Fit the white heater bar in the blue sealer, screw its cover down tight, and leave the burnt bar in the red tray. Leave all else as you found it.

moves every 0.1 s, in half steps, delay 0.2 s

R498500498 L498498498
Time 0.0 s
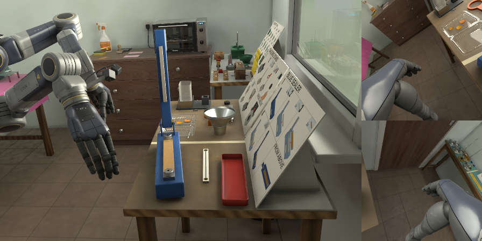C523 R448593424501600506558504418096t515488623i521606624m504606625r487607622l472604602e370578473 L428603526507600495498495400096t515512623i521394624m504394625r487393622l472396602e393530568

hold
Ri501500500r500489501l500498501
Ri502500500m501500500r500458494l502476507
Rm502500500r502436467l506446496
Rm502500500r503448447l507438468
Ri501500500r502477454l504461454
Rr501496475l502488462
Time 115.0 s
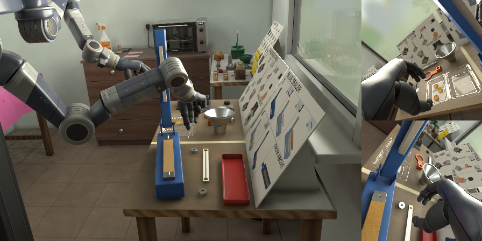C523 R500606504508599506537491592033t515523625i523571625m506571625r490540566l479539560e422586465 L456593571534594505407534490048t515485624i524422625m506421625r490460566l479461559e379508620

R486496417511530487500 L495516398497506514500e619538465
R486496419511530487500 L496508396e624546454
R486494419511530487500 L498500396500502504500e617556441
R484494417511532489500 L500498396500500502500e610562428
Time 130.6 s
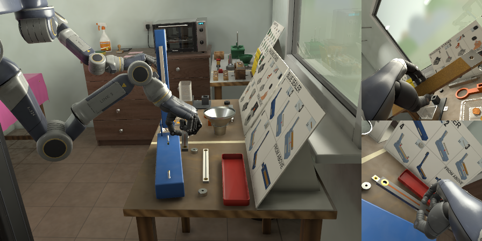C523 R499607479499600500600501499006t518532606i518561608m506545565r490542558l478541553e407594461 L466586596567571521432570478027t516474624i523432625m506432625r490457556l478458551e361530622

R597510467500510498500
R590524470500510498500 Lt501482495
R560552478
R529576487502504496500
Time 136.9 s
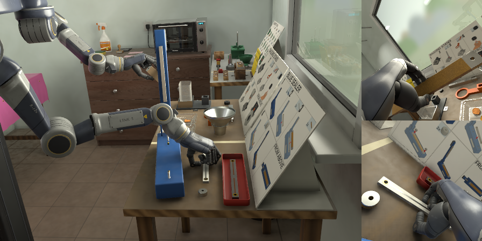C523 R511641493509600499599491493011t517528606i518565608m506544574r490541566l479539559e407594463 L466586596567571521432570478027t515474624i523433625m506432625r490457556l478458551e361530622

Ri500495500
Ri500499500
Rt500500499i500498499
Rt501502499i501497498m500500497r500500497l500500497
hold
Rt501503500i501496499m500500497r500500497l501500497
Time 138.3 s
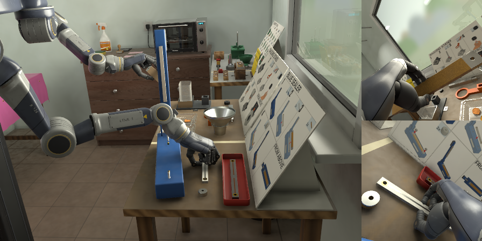C523 R511641493509600499599491493006t518532606i518561608m506544566r490540560l479540553e407594463 L466586596567571521432570478027t515474624i523433625m506432625r490457556l478458551e361530622

R500442498
R498422500
R496406498
R492400497
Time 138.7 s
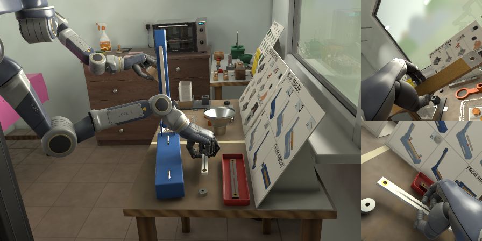C523 R511631492509600499599491493006t518532606i518561608m506544566r490541558l478541553e408594463 L466586596567571521432570478027t515474624i523433625m506432625r490457556l478458551e360530622

R481404494500498500500
R450430485500494500500
R420458477500490500500
R403482471500490502500
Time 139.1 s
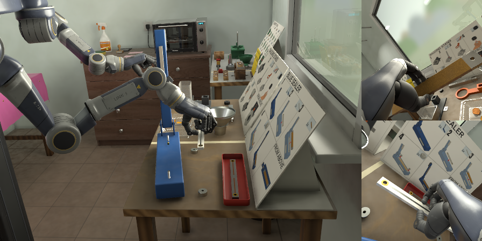C523 R508610492510600500599490495006t518532606i518561608m506544565r490541558l478541553e410592465 L467586596567571521432570478027t515474624i523433625m506432625r490457556l478458551e360530622

R403500471500490502500
R420528477500492502500
R442552483500494502500
R469558489
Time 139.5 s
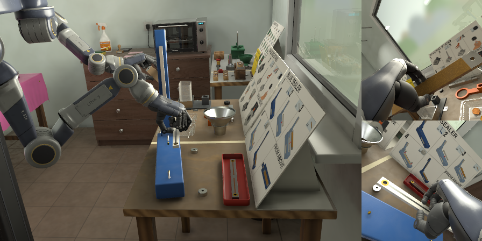C523 R487608486510600501599490502006t518532606i518561608m506544565r490541558l478541553e397599457 L466585595567571521432570478027t515474624i523433625m506432625r490457556l478458551e360530622

R489552495
R498542498
R500530498
R498514498
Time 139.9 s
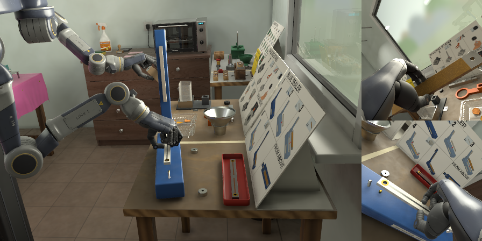C523 R482619485509600501600491504006t518532606i518561608m506544565r490541558l478541553e387601450 L466586595567571521432570478027t515474624i523433625m506432625r490457556l478458551e361530622

hold
R498498498
hold
R500500498
R500504498498498502500
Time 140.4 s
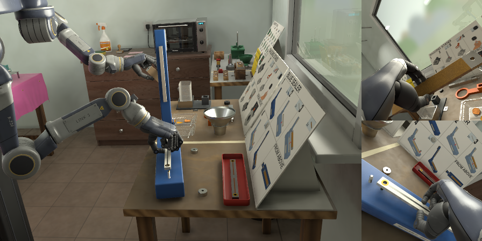C523 R482623485509600501600491504006t518532606i518561608m506544565r490541558l478541553e386601449 L466586596567571521432570478027t515474624i523433625m506432625r490457556l478458551e361530622

R500510496498496504500
R500512496
R500512498
R498512498
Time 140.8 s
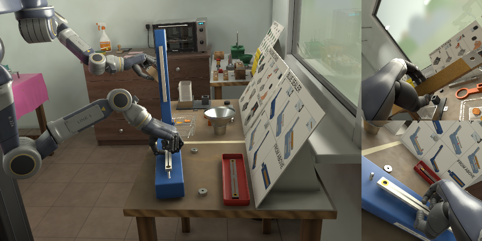C523 R482625485507600500600493506006t518532606i518561608m506544565r490541558l478541553e386601449 L466586596567571521432570478027t515474624i523433625m506432625r490457556l478458551e361530622

R498510498
hold
hold
hold
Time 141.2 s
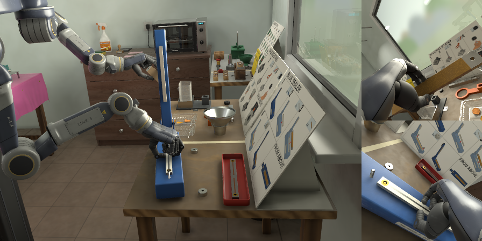C523 R482627485507600500600493506006t518532606i518561608m506544565r490541558l478541553e386601449 L466586595567571521432570478027t515474624i523433625m506432625r490457556l478458551e361530622

R498500498t499501499i500498499
Rt500501500i500499500
Rt500498500i500502500
Rt500496501i500503500
Rt500495500i500504499
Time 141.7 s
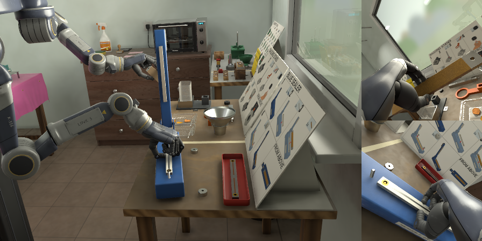C523 R482627485507600500600493506006t518532606i518561608m506544565r490541558l478541553e385601448 L466586596567571521432570478027t515474624i523433625m506432625r490457556l478458551e361530622

Rt500494500i499506500m500500502r500500502l500500502
Rt499495500i499504500m500500505r500499504l500499504
Rt499496500m500500506r500499504
R498492498m500500506r500499504l501499504
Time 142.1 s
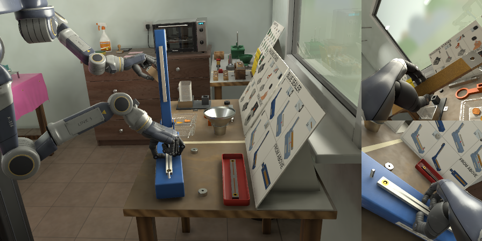C523 R482627485507600500600493506013t518527606i518566608m506544566r490541559l478541553e385601448 L466586596567571521432570478027t515474624i523433625m506432625r490457556l478458551e361530622

R498478498r500500503l501499503
R500462498t500501501r500500502l500500502
R500454498t500502500m500500501r500500502l500500501
R498454498
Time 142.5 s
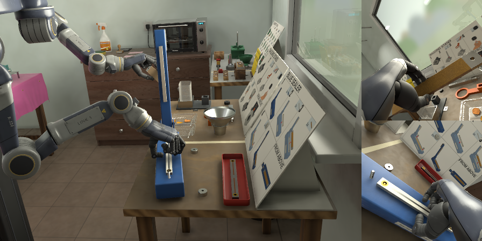C523 R482625485507600500600493506017t517523606i517568608m506544573r490540564l479539558e386601449 L466586596567571521432570478027t515474624i523433625m506432625r490457556l478458551e361530622

R498464498m500500501
R498476498
hold
hold
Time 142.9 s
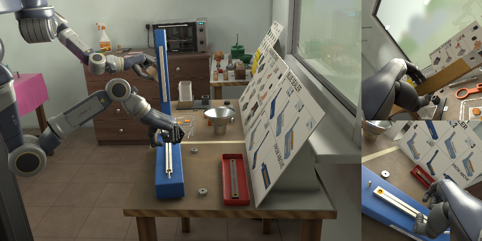C523 R482616485507600500600493506016t517525606i517568608m506544574r490540566l479539559e389601451 L466586596567571521432570478027t515474624i523433625m506432625r490457556l478458551e361530622

hold
R500478498 L493502487499504506500
R499458492500500498500 L487508473497506512500
R500458460501500490500 L484516461498510520500
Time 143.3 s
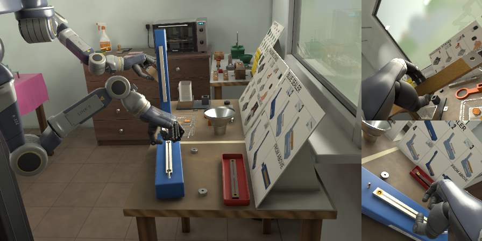C523 R482615485507600500600493506015t517526606i517568608m506544574r490540566l479539559e389601452 L466586595567571521432570478027t515474624i523433625m506432625r490457556l478458551e361530622

R503468421502500480500 L481522450497512528500e535456507
R505480399502500474500 L477522442495514531500e549446504
R506486391501500470500 L476522440495514531500
R508490391503500470500 L476524440495514533500
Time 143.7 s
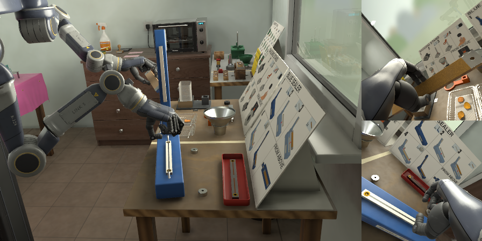C523 R483607476515599501599485506015t517526606i517568608m506544574r490540566l479539559e388601450 L463590588556581515421558482027t515474624i523433625m506432625r490457556l478458551e365524622

R508492393503500470500 L478526434493516533500e575452491
R508492393501502470500 L481524421495514531500
R506492391501502470500 L483520405494512527500
R506492395501500472500 L491512398496508520500e616512471
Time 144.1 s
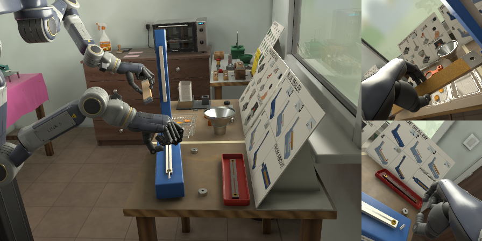C523 R486604452537593502593463506015t517526606i517568608m506544574r490540566l479539559e374602442 L457596573536593505407536489027t515474624i523432625m506432625r490457556l478458551e379513622

R505492403502500474500 L494504394499504514500e627524462
R503494425502502478500 L496500394e624548452
R502494452501502486500 L498498394500502502500e617560439
R500496478499500494500 L498498394e612562425
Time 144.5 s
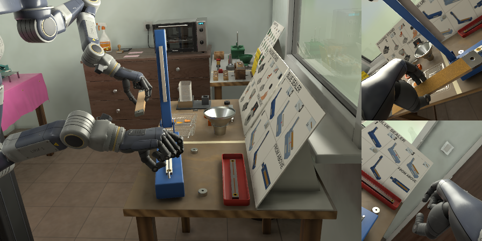C523 R488602429556583503583444504015t517526606i517568608m506544574r490540566l479539559e368601442 L455600551521598501402521495027t515474624i523432625m506432625r490457556l478458551e404515616

R499498494 L500498394500500502500e604558410
Re499500494 L500498394e589554401
L500496394e575552395
L500496394500500500500e562540392
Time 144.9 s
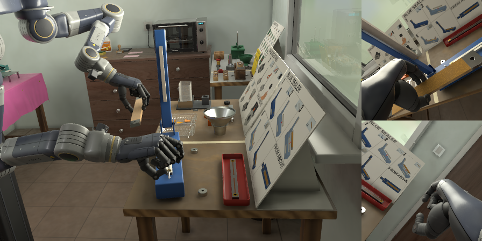C523 R489601423561579503579439504015t517526606i517568608m506544574r490540566l479539559e368601443 L455599530519598501402519496027t515474624i523432625m506432625r490457556l478458551e429529599

L500498394e550532391
L502498395498500502500e536526394
L511498399e525518403
L536504416499502506500e512512435
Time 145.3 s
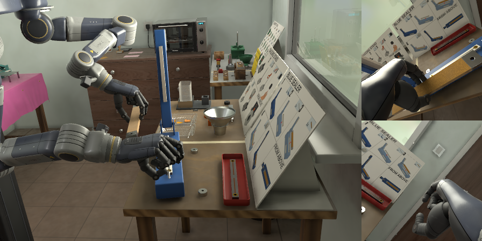C523 R489601422561579502579439504015t517526606i517568608m506544574r490540566l479539559e368601442 L455599504518598501402518495027t515474624i523432625m506432625r490457556l478458551e444538574

L567512438497502512500e505502469
L590518472497500516500e500500500
L598524499498500518500e497498516
L583542510497500514500
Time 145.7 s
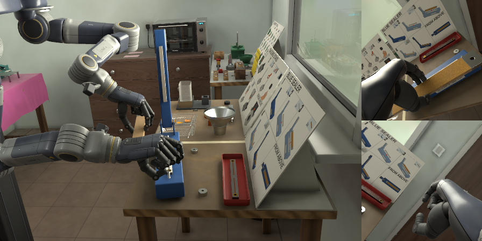C523 R489601422561579503579439504015t517526606i517568608m506544574r490540566l479539559e368601442 L463601484512599500401512495027t515474624i523432625m506432625r490457556l478458551e447541559

L559556511497500508500
L531554507
L509540505
L498520504
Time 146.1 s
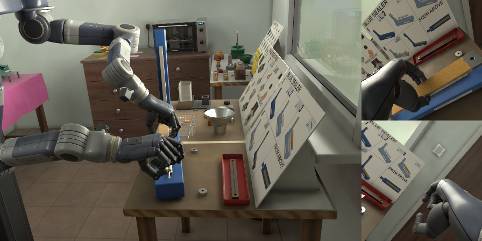C523 R489601423561579502579439504015t517526606i517568608m506544574r490540566l479539559e368601442 L481610484500600499400500495027t515474624i523432625m506432625r490457556l478458551e446544560

hold
hold
hold
hold
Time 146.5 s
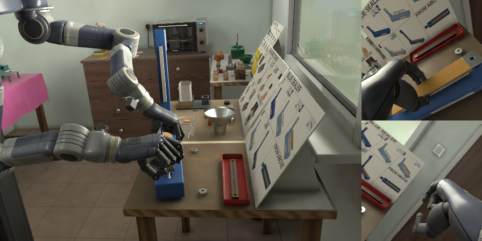C523 R489601422561579503579439504015t517526606i517568608m506544574r490540566l479539559e368601442 L482616484500600499400500495027t515474624i523432625m506432625r490457556l478458551e446547560

hold
R498498504 L498498504e502492502
hold
hold
hold
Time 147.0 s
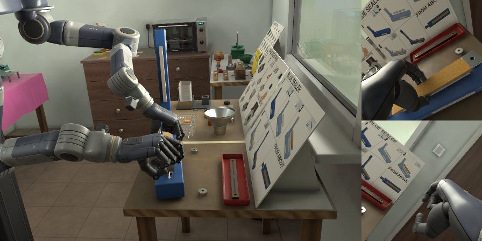C523 R489601423561579503579439504015t517526606i517568608m506544574r490540566l479539559e368601442 L482616485501600499400501495027t515474624i523432625m506432625r490457556l478458551e446546560

hold
Rt501498504i500504505m500500504
Rt501488514i500516515m499505523
Rt500474518i502529517m498523542
Rt500468513i506529511m497554545
Rt498474504i506520502m500557528
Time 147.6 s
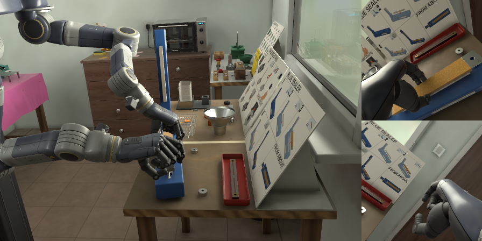C523 R489601423561579503579439504021t518523611i517574615m507543581r490540566l479539559e368601442 L482616485500600499400500495027t515474624i523432625m506432625r490457556l478458551e446546560

Ri505509498m503538508
Rt498495499m503518500
Rt499498499
Rt499503501i501498500m500495500 L498500502500500502500
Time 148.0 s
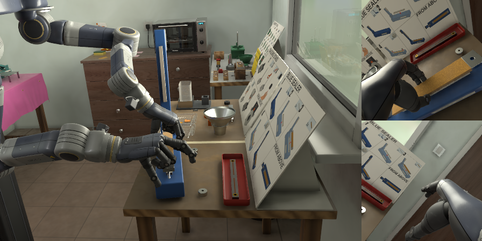C523 R489601423561579503579439504096t516490624i523604625m505600626r490540566l479539559e368601442 L482616485500600499400500495027t515474624i523432625m506432625r490457556l478458551e446546560

Rt499512501i500491500m500489500 L498504502
Rt500516501m500489499 L498506500
Rm500488500 L496508500
Rt500510500i500494499m500488500 L496508502
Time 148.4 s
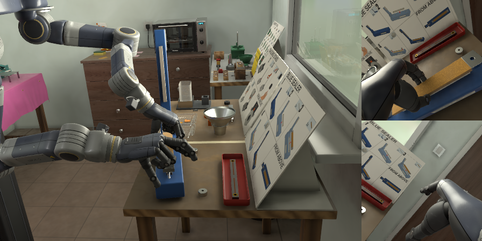C523 R489601423561579503579439504092t515492624i524598627m506599625r490540566l479539559e368601442 L482616485499600499400499495027t515474624i523432625m506432625r490457556l478458551e446546561

Rt500513500i500490499m500488500 L498508502
Rt500514500i500490500m500488500 L500506502
Rt500511500i500489500m500488500 L498502500
Rt500499500i500499500m500499500
